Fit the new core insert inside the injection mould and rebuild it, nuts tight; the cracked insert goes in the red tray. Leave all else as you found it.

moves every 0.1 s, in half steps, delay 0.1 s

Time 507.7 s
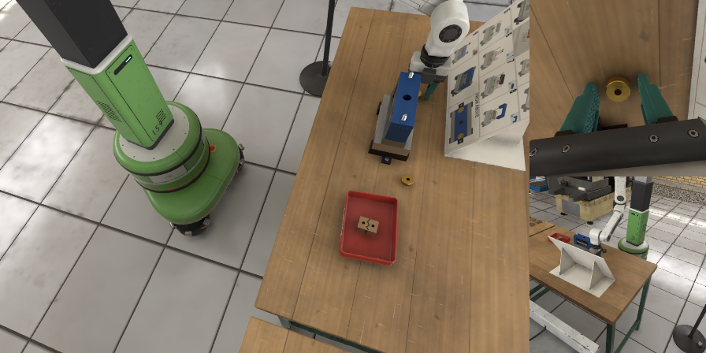C560 R603685419500600500595500467045e532591442

R500498500500500500460
R500498500500500500464
hold
hold
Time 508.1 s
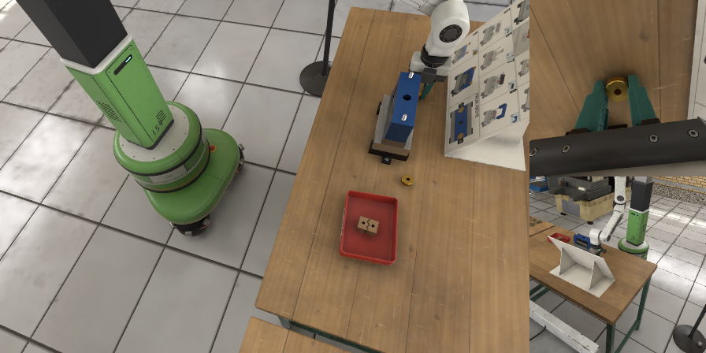C560 R603685419500600500595500467028e532591441

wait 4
R500458500
R498416499500496500500
R496384500500478500500
R492382495500456500500e499446561
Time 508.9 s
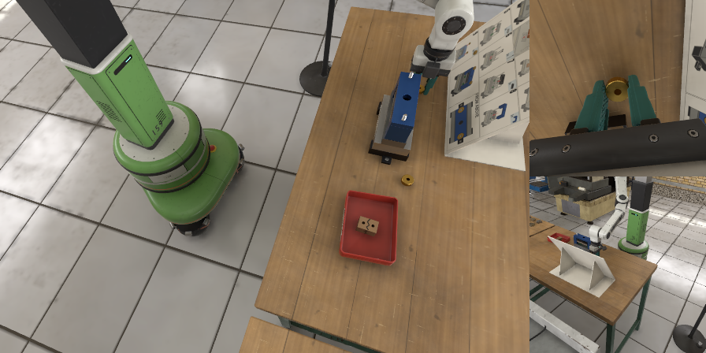C560 R603674419500600500595500470028e531585451

R488394490500426500500e499452547
R482416487499404502500e499466532
R480434483499392502500e498478522
R482446484499388502500e497484517
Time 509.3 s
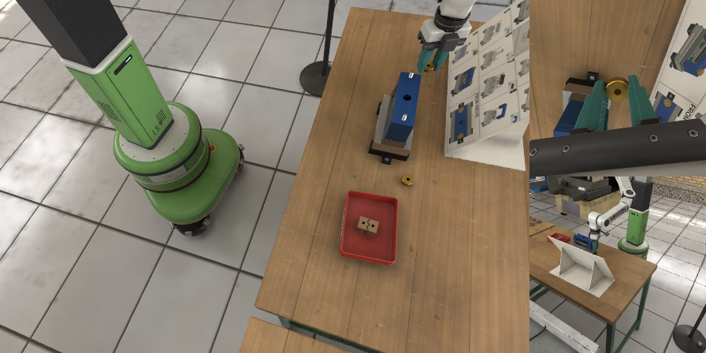C560 R601654417501600500597499525028e531578459

R482456484499386502500e494494513
R481466486499386502500e495496511
R480474483500386500500
R480478483500386500500
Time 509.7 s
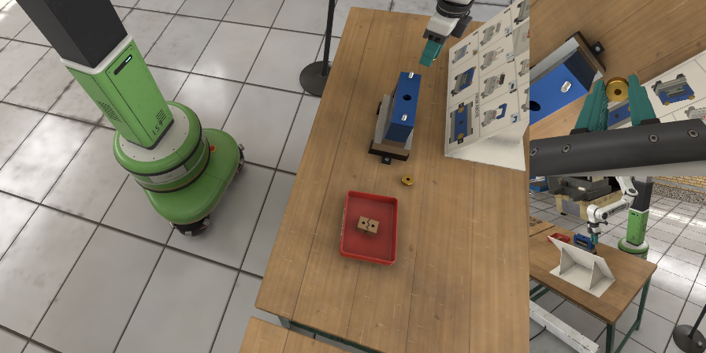C560 R597645414500600500548500588028e530577462

R480484483500386500500
R482486484500386500500e493510503
R482486484500386500500e497506501
R482488484498386499500e494512501
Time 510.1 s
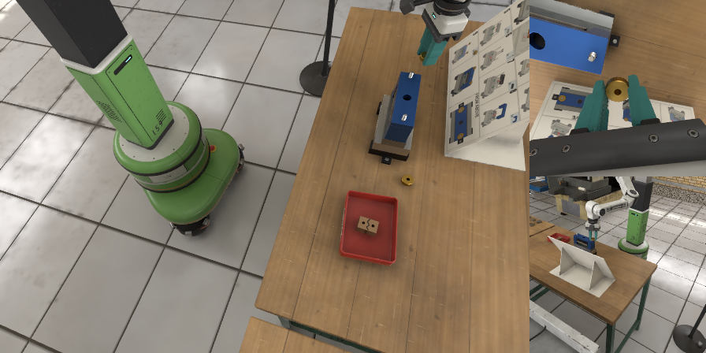C560 R593642410500600501469500595028e529579462

R482488484498386499500e493518500
R482488484497388501500e494518498
R482488484499388502500e493520496
R480490483500386500500e493524493
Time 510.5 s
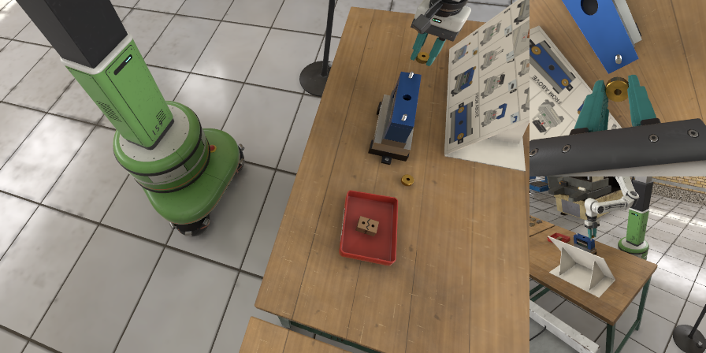C560 R589640407500600500410500543028e527583462

R482496484500390500500e493524493
R484502485500400500500e492526490
R489516491500434500500e492526490
R494530494500470500500e493520493
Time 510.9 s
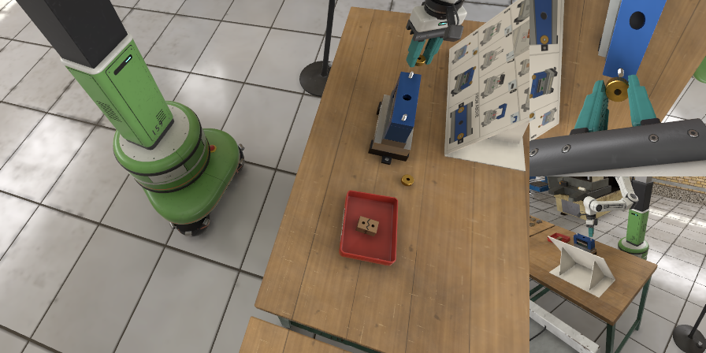C560 R586639404500600500404500471028e525588460

R498524499
hold
hold
R501502503
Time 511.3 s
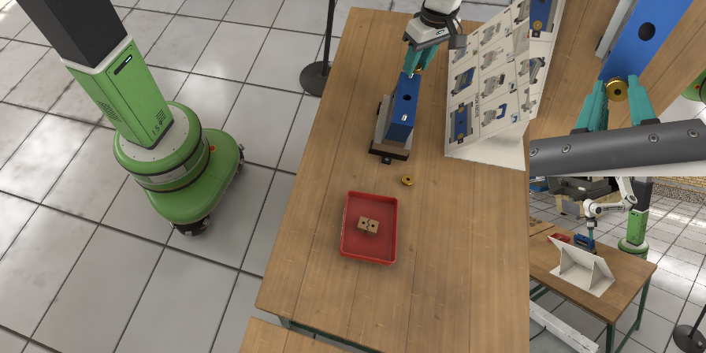C560 R585643403500600500407500464028e525590460

R501506503
R499508502
R500508500
R500508500
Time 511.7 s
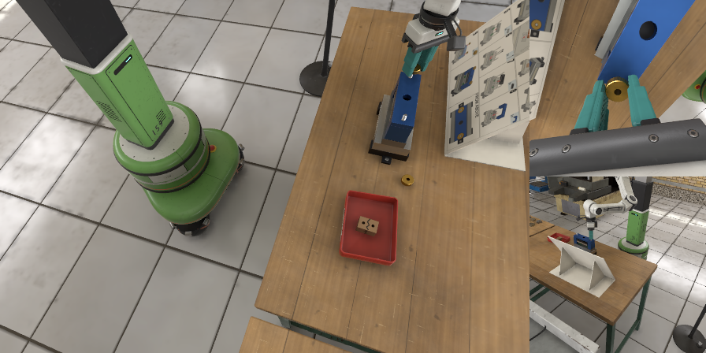C560 R585645404500600500407500464028e525590460

R500508500
R500508500
hold
hold
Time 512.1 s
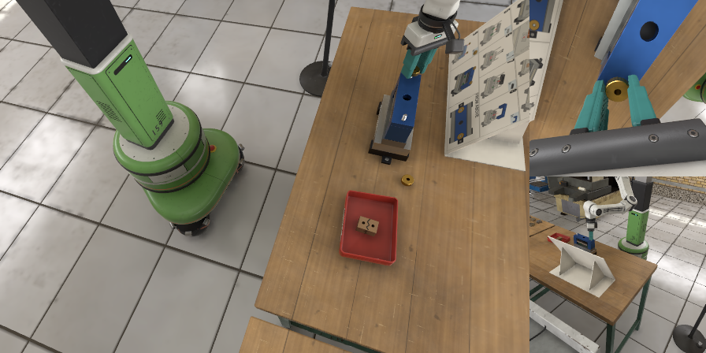C560 R585646404500600500407500464028e524591459

hold
R500506500
R500512500500508500500
R500510500500550500500
R502504501500594500500e506480509
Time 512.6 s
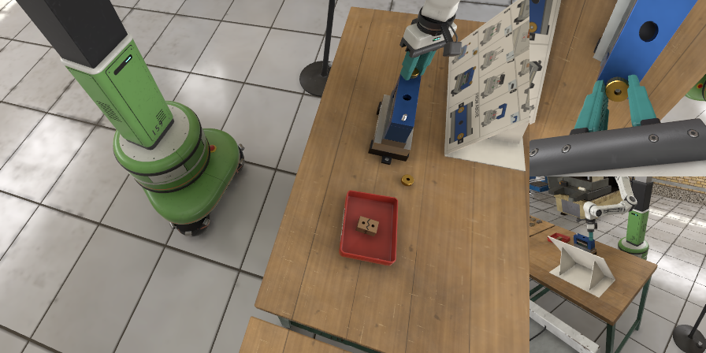C560 R585648403500600500403500477028e524591459

R502504501501618498500
R502504501501624498500e510472511
R502504501500624500500
R502504501500624500500
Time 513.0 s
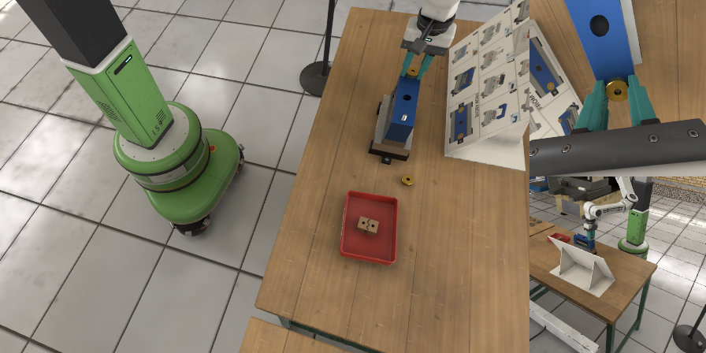C560 R585648403500600500419500559028e526586461

R502504501501624498500e507478507
R502504501501624498500
R501504503501624498500
R501504503500624500500e507478504
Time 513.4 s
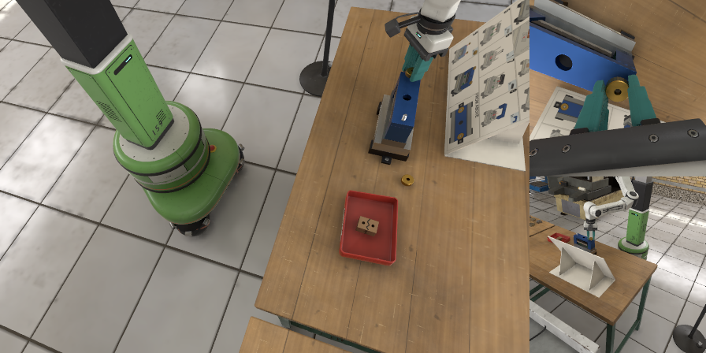C560 R585648403500600500494500600028e527582462

R501504503500626500500
R502504501501626498500
R502504501501624498500e506482502
R502504501501624498500
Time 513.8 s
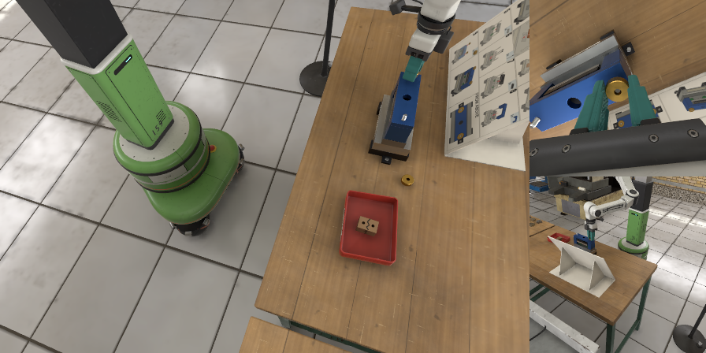C560 R585648403500600500573500568028e529578463

R501504503501624498500
R501504503501624498500e503486502
R501504503501624498500
R502504501501624498500e504484500
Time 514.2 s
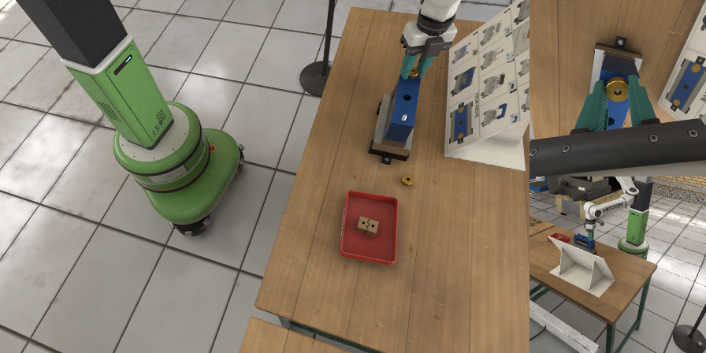C560 R585648403500600500599500487028e530574463

R502504501501624498500
R502504501501626498500e504484500
R501504503501626498500
R502504501501624498500
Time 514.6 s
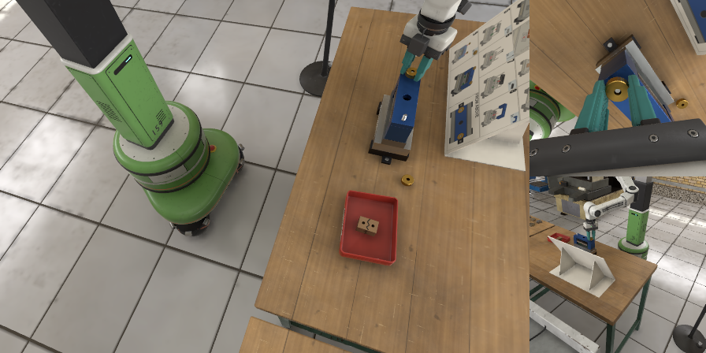C560 R585648403500600500552500415028e531571463

R502504501501624498500e503490499
R502504501500616500510
R502504501500576500508
hold
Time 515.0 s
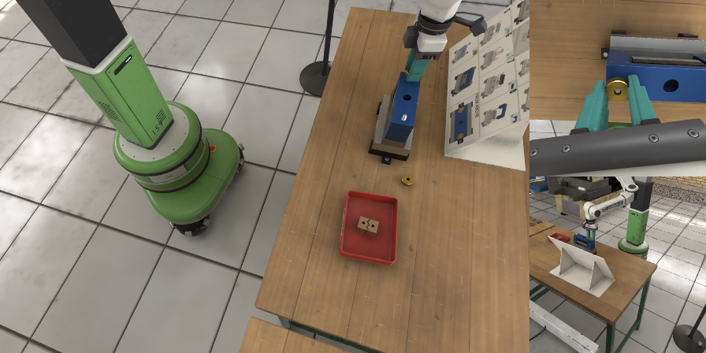C560 R585648404500600500480500402031e531570463

hold
R500500500500494500500
R500500500500452500500e499498502
R498498499500406500500
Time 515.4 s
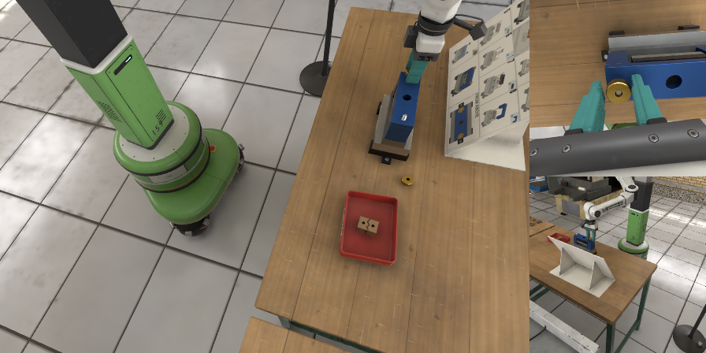C560 R586649404500600500490500400036e531570463

R498498499500380500500
R500498500500376500500e496510502
R499500502501376498500
R499498502501376498500e496508502
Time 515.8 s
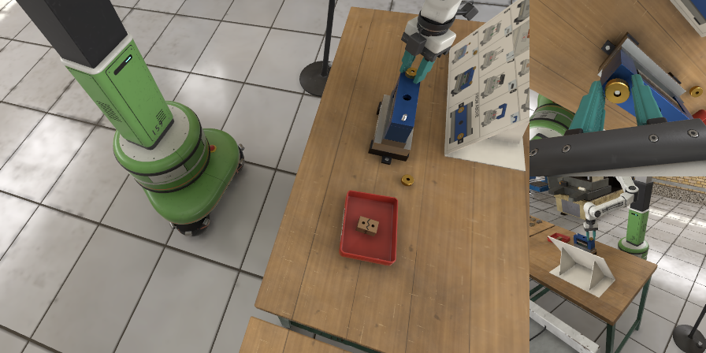C560 R585648404500600500570500428036e531572463

R500498500500376500500
R500498500500376500500e496512500
R498500499500376500500
R500498500500376500500e496512500
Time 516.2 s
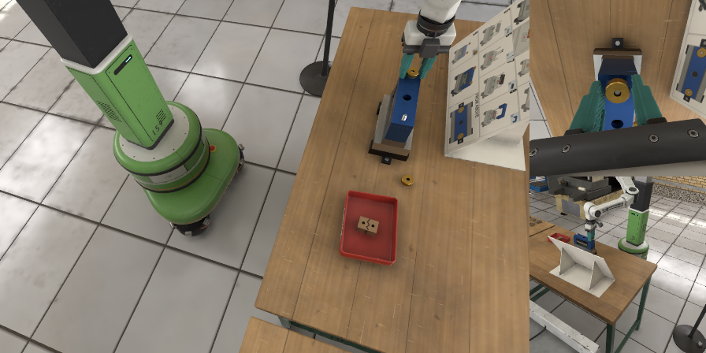C560 R585648404500600500600500509036e530575463

R500500500500376500500
R500500500500376500500e496514500
R498500499498376499500
R498498499500376500500e494516498
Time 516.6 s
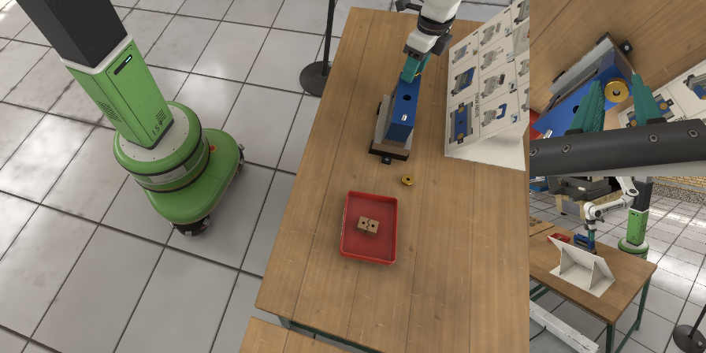C560 R585648404500600500555500583036e529578463

R500498500500376500500
R501498498500376500500e495516497
R500500500500376500500
R500498500500376500500e493518496
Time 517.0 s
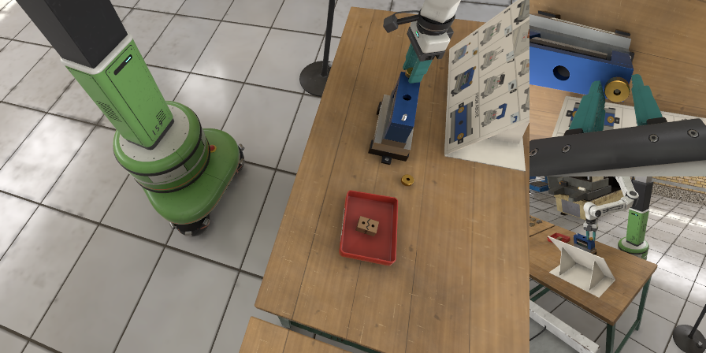C560 R586648404500600500470500595036e527582462

R498500499500376500500
R500500500500376500500e490522496
R498500499500376500500
R500498500500376500500e492522495
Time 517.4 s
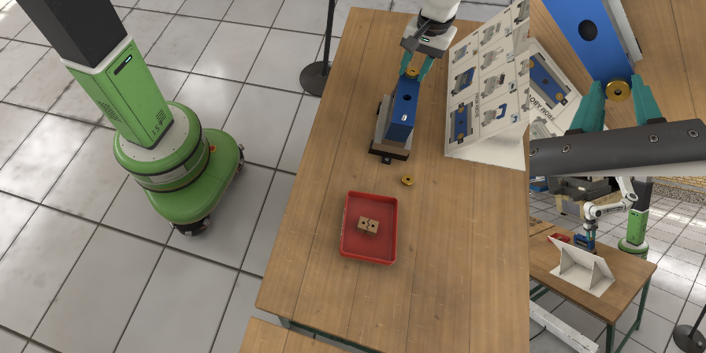C560 R585648404500600500407500536036e526587461

R498498499500376500500
R500498500500384500464e493520493
R500500500501426498500
R501500503501470498500
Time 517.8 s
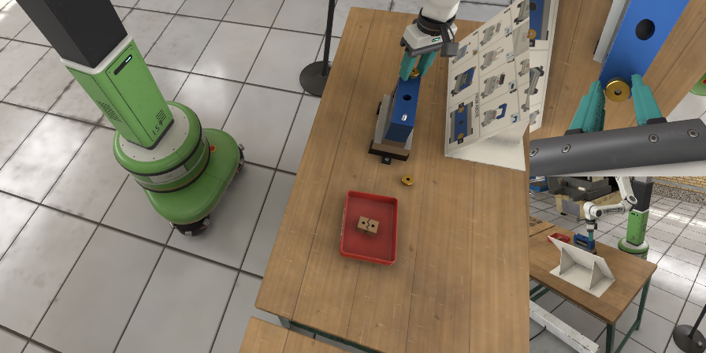C560 R585648404500600500407500463036e524591459

hold
hold
hold
hold
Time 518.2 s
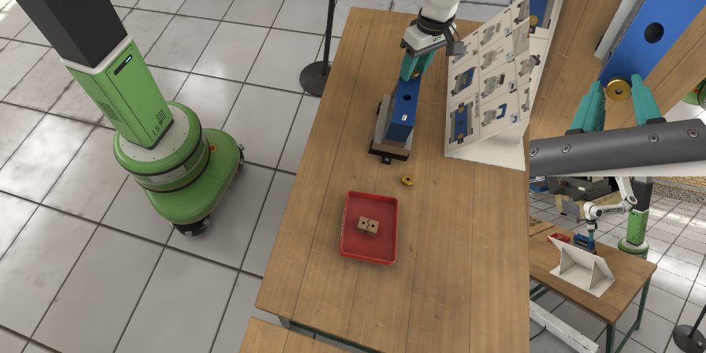C560 R585648404500600500408500460028e524591459

hold
hold
hold
R501498498500550500500
R501498498500600500500e507478507
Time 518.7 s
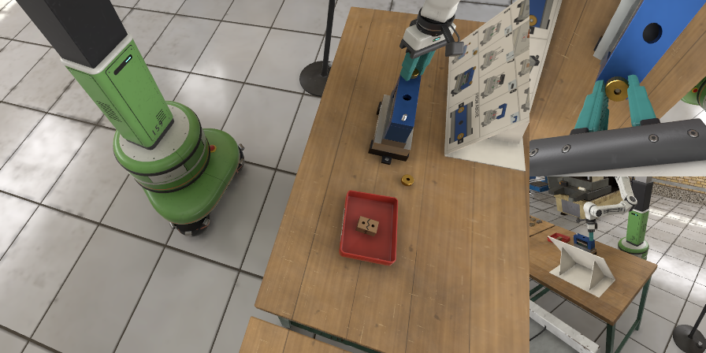C560 R585648404500600500404500471028e524591460

R501498498500624500500
R502498501500624500500e511472509
R500498500500624500500
R500498500500624500500e510474506
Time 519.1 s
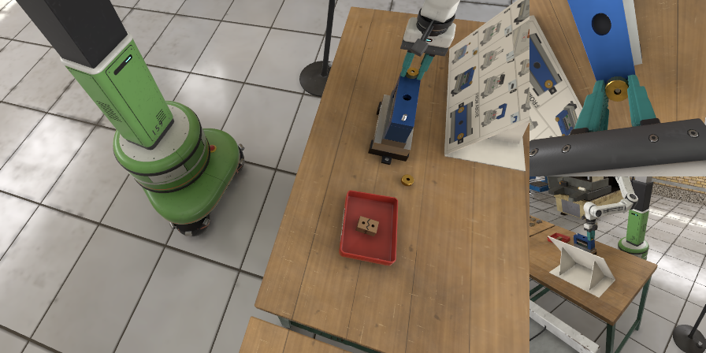C560 R585648404500600500417500556028e526586461

R500498500500624500500
R500498500500624500500
R500498500500624500500e507478504
R500498500501624498500
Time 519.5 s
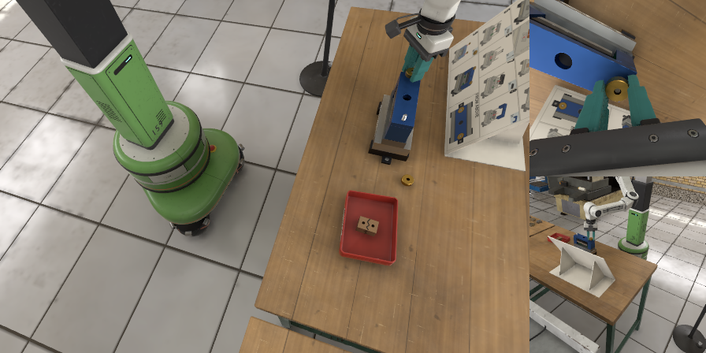C560 R585648403500600500491500600028e528581462

R500498500501624498500e508478503
R499498502502624501500
R499498502502624501500e509476501
R499498502501626498500
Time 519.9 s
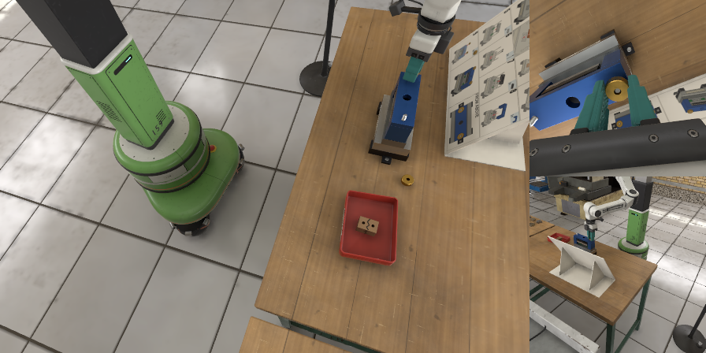C560 R585648403500600500572500569028e529577463

R499498502501626498500
R501498503501624498500e506482502
R501498503501624498500
R501498503501624498500
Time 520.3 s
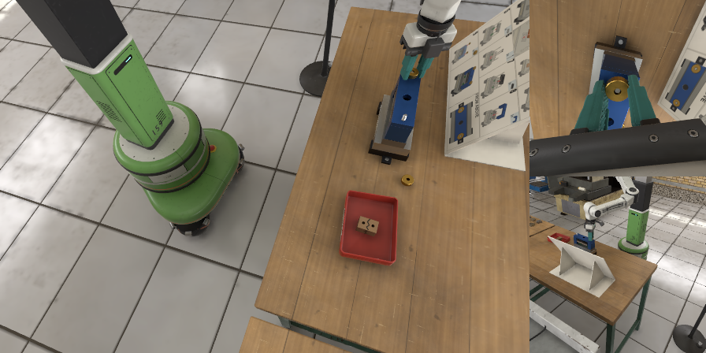C560 R585648403500600499599500487028e530574463

R501498503501624498500e504484500
R501498503501624498500
R502498501501624498500
R502498501501624498500e504486500
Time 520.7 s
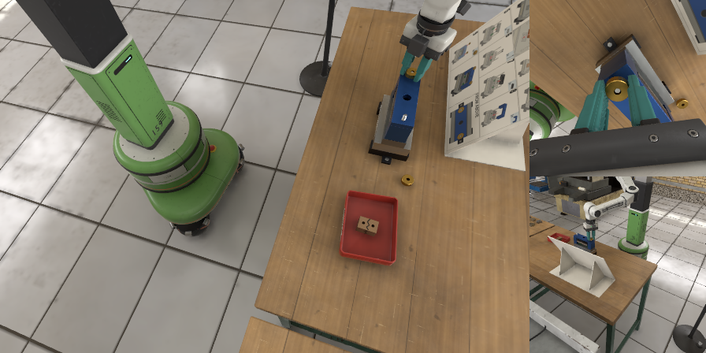C560 R585648403499600500552500415028e531572463

R503498502501624498500
R503498502501616498510e506484499
R503498502499574497508
R502498501499530497500
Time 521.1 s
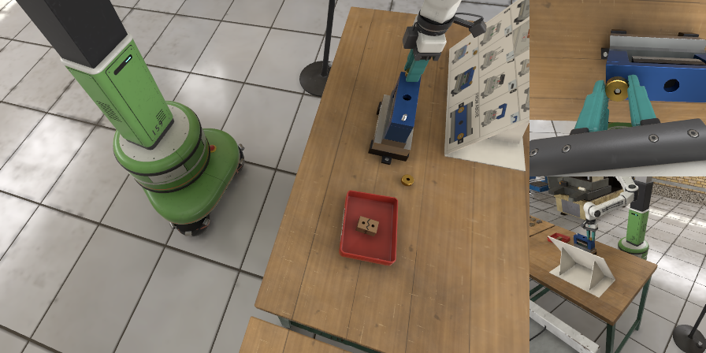C560 R585648404499600500479500402028e531569463

hold
hold
R500500500500498500500
R500500500500490500500
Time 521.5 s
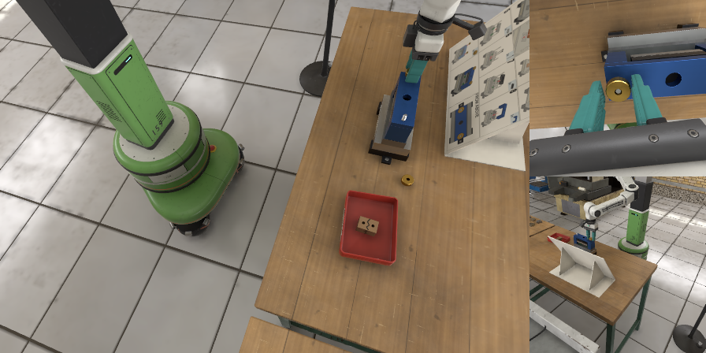C560 R585648404500600500477500403036e531569463

R500500500500450500500
R500498500500406500500e498508499
R500500500500382500500
R500500500500376500500e497508501
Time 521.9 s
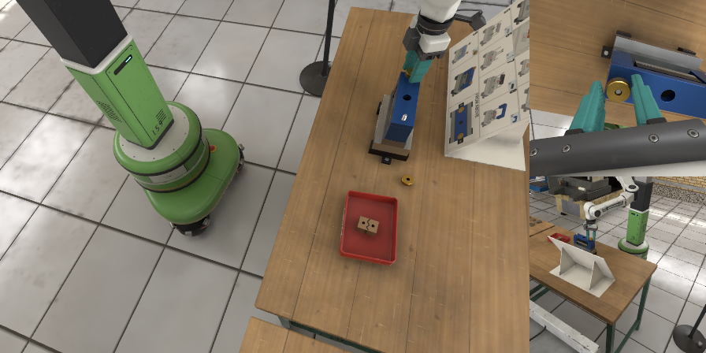C560 R585648404500600500532500405036e531571463

R498500499500376500500
R500498500500376500500
R500500500500376500500e496512500
R500500500500376500500
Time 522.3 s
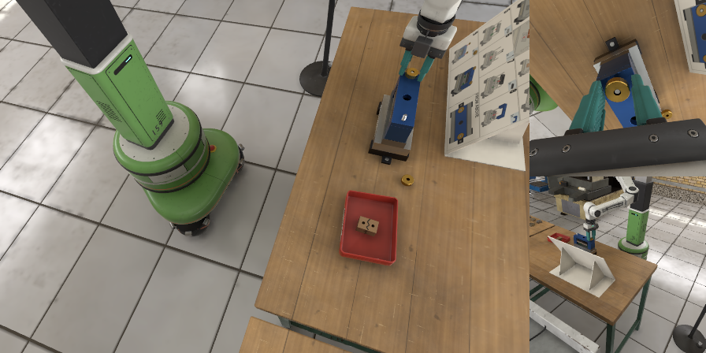C560 R585648404500600500594500466036e530574463

R498500499500376500500e498508499
R498500499500376500500
R500498500500376500500
R500498500500376500500e493516500
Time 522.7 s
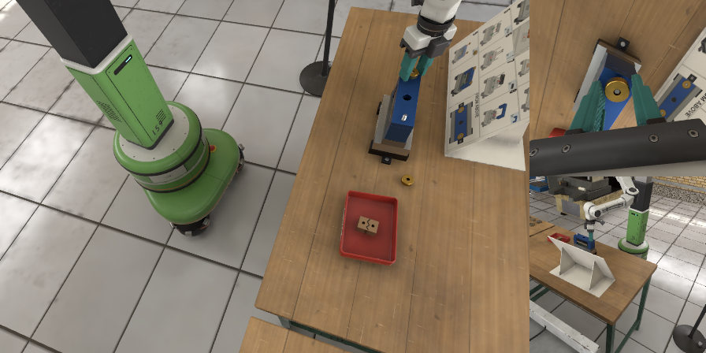C560 R585648403500600500586500551036e529576463

R500500500500376500500
R500500500500376500500e494516498
R498500499500376500500
R500498500500376500500e494516498
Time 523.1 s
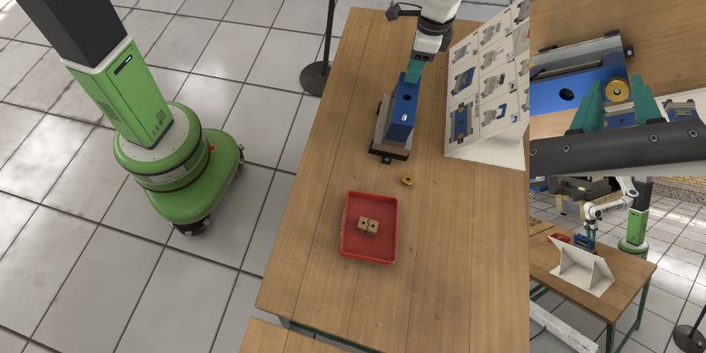C560 R585648404500600500514500599036e528580462

R498500499500376500500
R500500500500376500500
R500500500500376500500e492520497
R500498500500376500500
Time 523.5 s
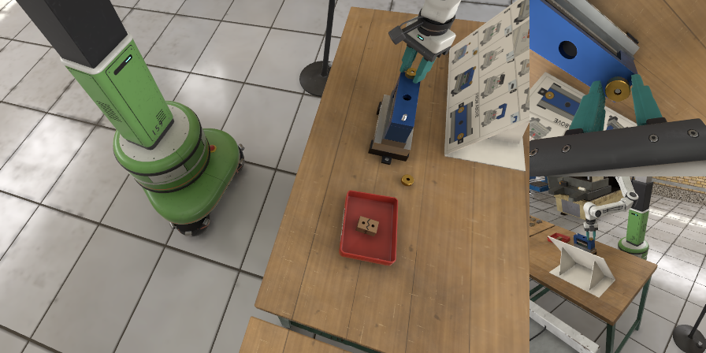C560 R585648404500600500432500573036e527584461

R499498502500376500500
R498500499500376500500e489524495
R500500500501376498500
R500498500501384498464e493520493
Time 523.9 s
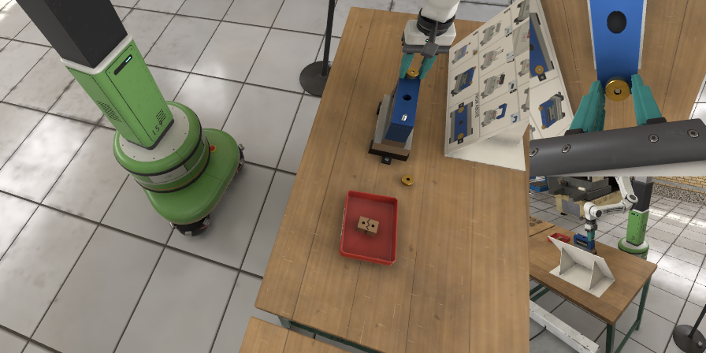C560 R585648404500600500400500493036e525589460

R498500499500426500500
R500500500500470500500
R500500500
hold
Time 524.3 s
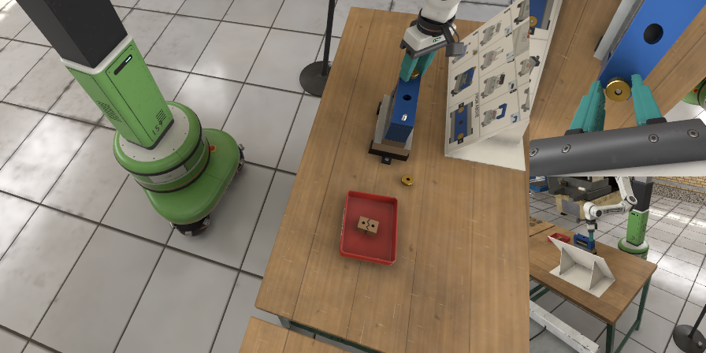C560 R585648404500600500408500460030e524591459

hold
hold
hold
R502498501500550500500
R502498501500600500500e509476508
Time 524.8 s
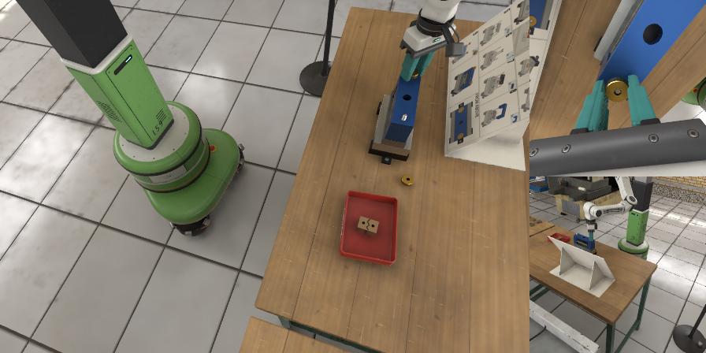C560 R585648403500600500404500472028e524591459

R502498501500622500500
R502498501500624500500e511470509
R502498501500626500500
R502498501500626500500
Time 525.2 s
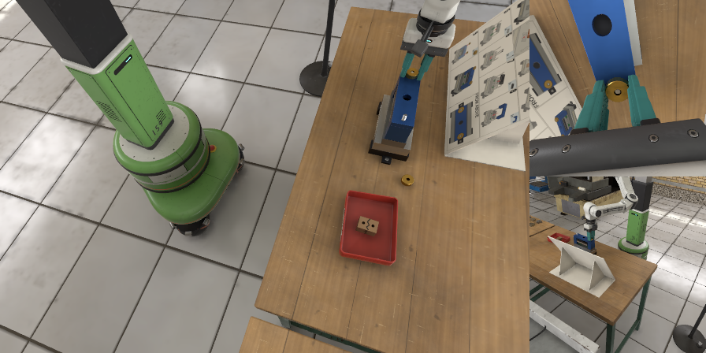C560 R585648403500600500417500556028e526585461

R502498501501626498500e508476505
R502498501501626498500
R502498501501626498500e510474504
R502498501500626500500
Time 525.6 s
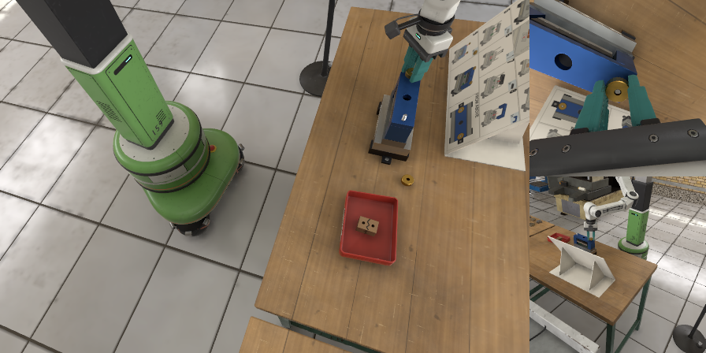C560 R585648403500600500491500600028e528581462

R502500501500626500500e508478503
R502498501501626498500
R502500501501626498500
R502500501501626498500e506480502
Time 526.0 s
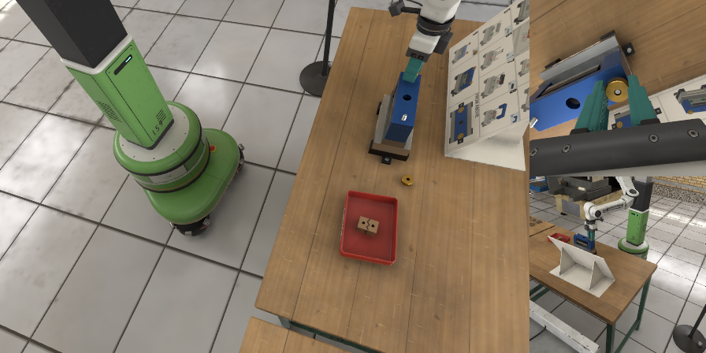C560 R585648403500600500572501569028e529578463

R502500501501624498500
R502500501501624498500
R502500501501626498500e506482502
R502500501501626498500
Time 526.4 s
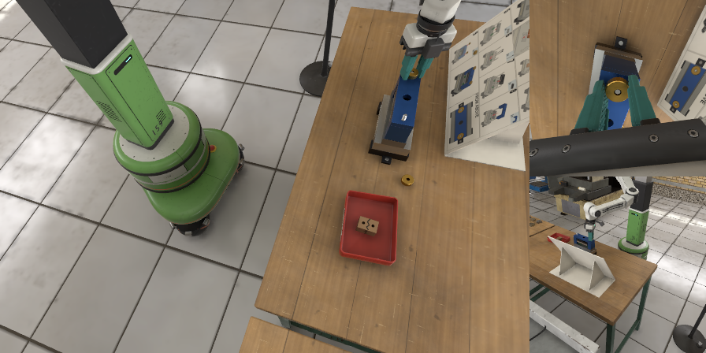C560 R585649403500600500599500488028e530574463

R502500501501626498500
R502500501501626498500e504484500
R502500501501626498500
R502500501500626500500
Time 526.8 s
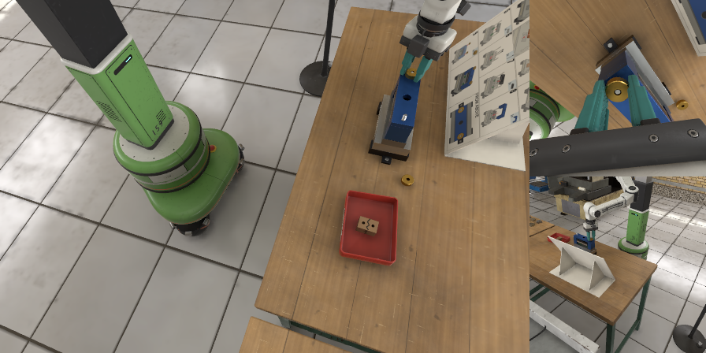C560 R585649403500600500553500415028e531571463

R502500501500626500500e501488503
R502500501500616500510
R502500501500576500508
hold
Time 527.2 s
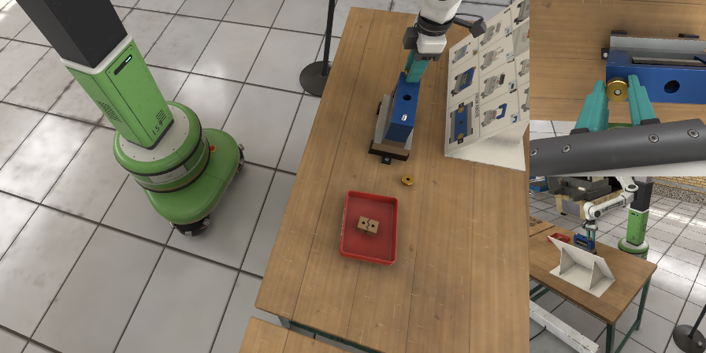C560 R585649404499600500480500402029e531570463

hold
R498498499498492499500
R498498499498452499500e498500503
R500500500500406500500
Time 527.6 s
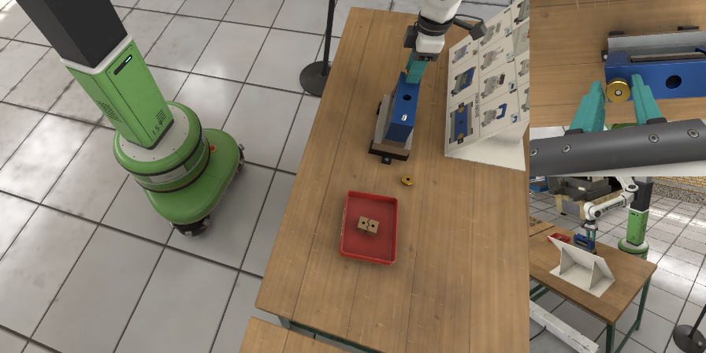C560 R585648404500600499491499400036e531570463

R500500500500382500500e497508501
R498500499500376500500
R499498502500376500500e497508501
R500498500500376500500
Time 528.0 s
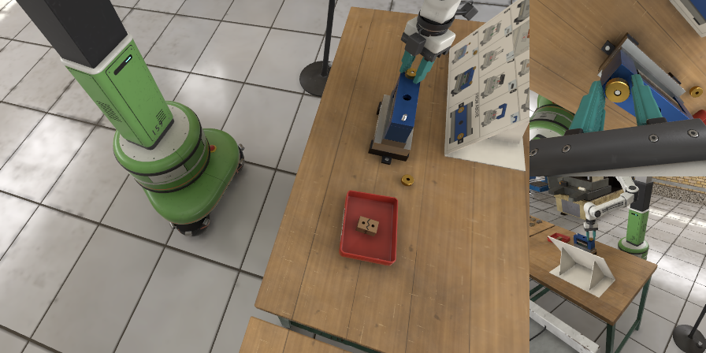C560 R585649404500600500570500428036e531572463

R500500500500376500500
R498500499500376500500e498512499
R500500500500376500500
R500498500500376500500e499508497
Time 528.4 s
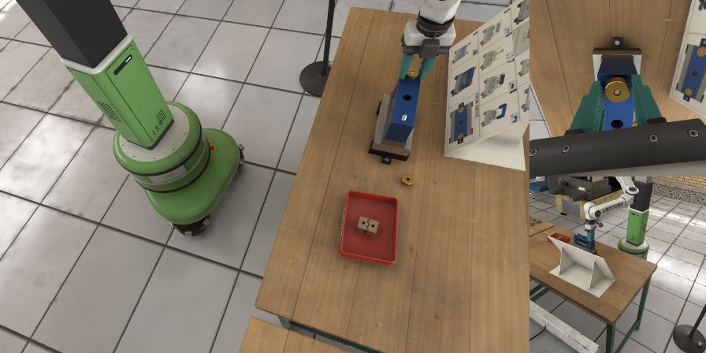C560 R585649404500600500600500509036e530575463

R500500500500376500500
R498500499500376500500
R497500501500376500500e494518498
R500498500500376500500
